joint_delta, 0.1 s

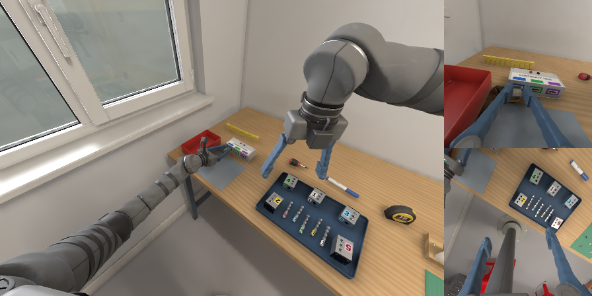R joints 107 37 -84 119 -111 121 -146, 400 -115 314, 0 0 -100, 15 -99 0, 124. L joints 32 22 -37 72 -120 20 -37, 758 109 39, 81 -53 -27, -55 -84 -1, 22. Camera 103 14 634, 74 13 -66, 17 -99 0

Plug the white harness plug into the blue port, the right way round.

L504501496496512499492491
